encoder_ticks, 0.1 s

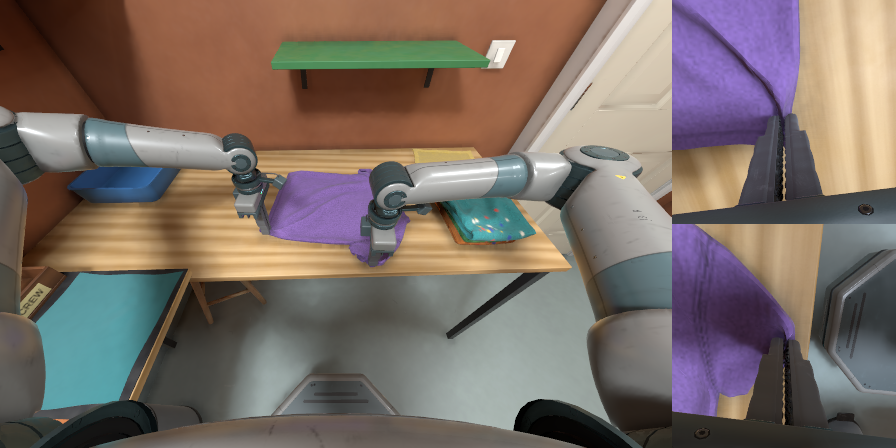R joints 84 32 -94 126 82 -87 7, 462 -101 25, 0 0 -100, -100 4 0, 3. L joints 100 40 -114 109 92 -71 -26, 574 214 22, 0 0 -100, -100 4 0, 4. Torso joints 630. Base. Head 0 49. Camera 134 0 552, 66 0 -75, 0 -100 0
3009,2413,981,3480,2979,1055,2123,3,3187,2505,748,3286,3090,1243,1756,4,630,0,0,2048,2047,2603

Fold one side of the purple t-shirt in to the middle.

3007,2416,980,3507,2976,1052,2139,5,3190,2518,747,3322,3085,1240,1787,0,630,0,0,2048,2046,2603
